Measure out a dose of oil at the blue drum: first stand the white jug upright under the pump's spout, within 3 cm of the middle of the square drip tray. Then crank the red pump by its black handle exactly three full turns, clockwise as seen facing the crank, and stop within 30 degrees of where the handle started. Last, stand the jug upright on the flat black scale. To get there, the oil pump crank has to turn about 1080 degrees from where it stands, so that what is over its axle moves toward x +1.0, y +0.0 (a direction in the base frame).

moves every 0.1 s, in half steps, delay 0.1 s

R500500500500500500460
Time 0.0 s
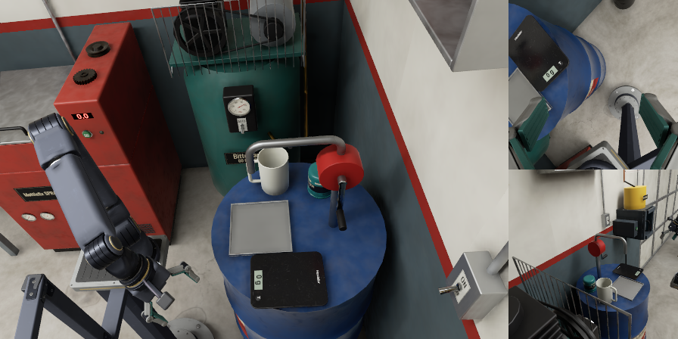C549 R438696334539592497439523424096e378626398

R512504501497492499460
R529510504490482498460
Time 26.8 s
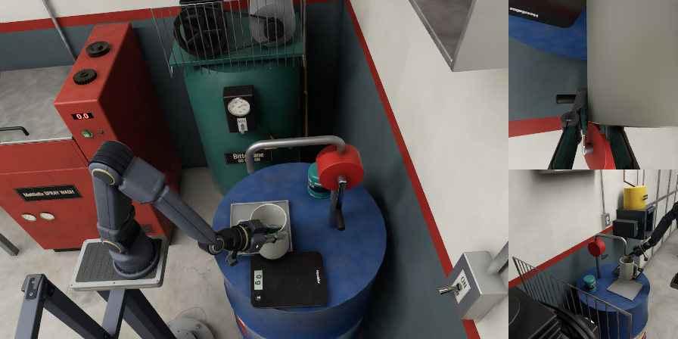C549 R494725389571557541450500587009e415629376

R520498411501534502500
R517500419501528502500
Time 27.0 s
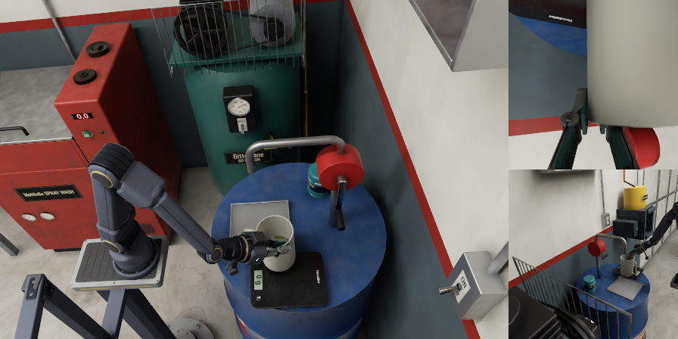C549 R496725378576557531463500593009e415629375

R514504436500518500500
R510510451500510500500
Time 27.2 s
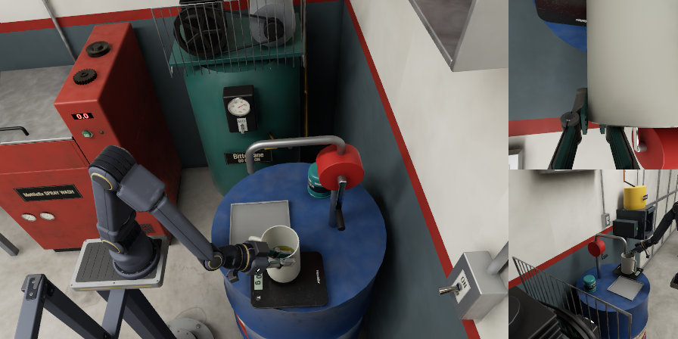C549 R498726370578558523471500596009e416630373

R507516472
R502520490502502499531
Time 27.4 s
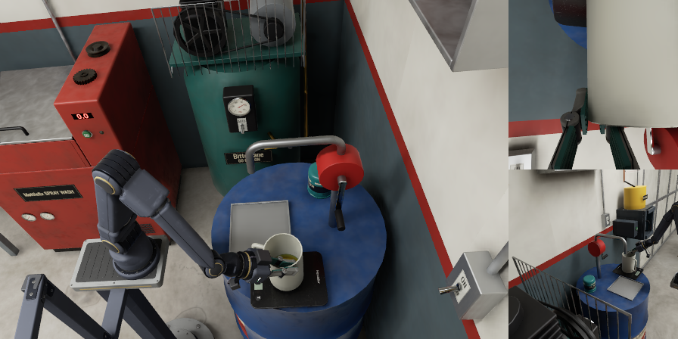C549 R499727365579558521474501597009e418631371

R501514497
hold
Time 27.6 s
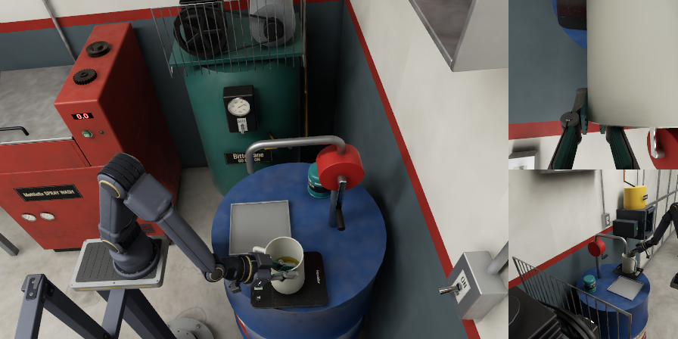C549 R499729365580557521475500597009e420632370

hold
hold
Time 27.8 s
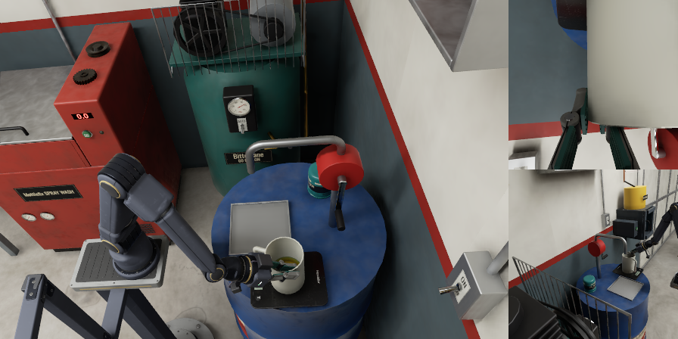C549 R500729364579557521475500597010e420632370

hold
hold
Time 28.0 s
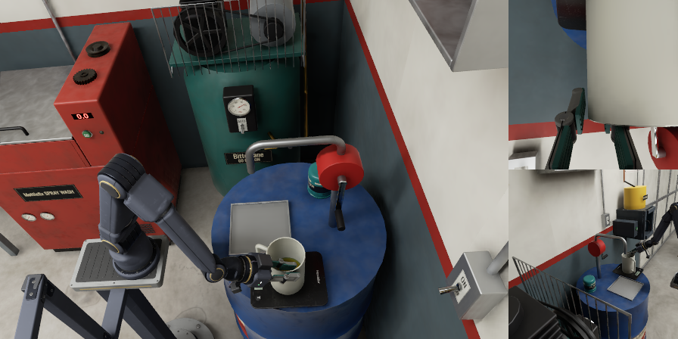C549 R500729364579557521475500597022e420632370

hold
hold
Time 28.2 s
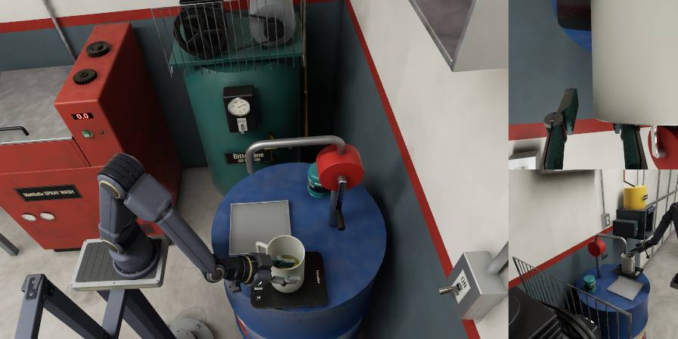C549 R500729364579557521475500597039e420632370

hold
hold
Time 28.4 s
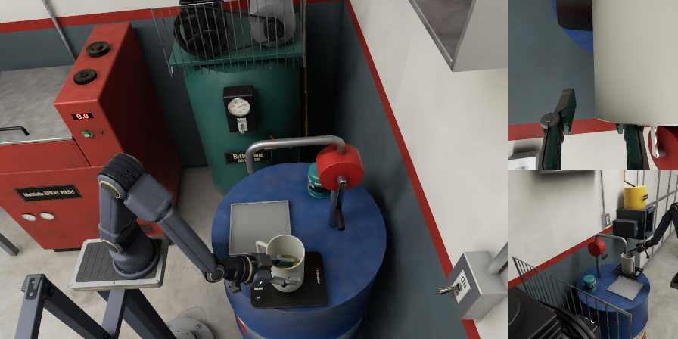C549 R500729364579557521475500597040e420632370

hold
R494488501
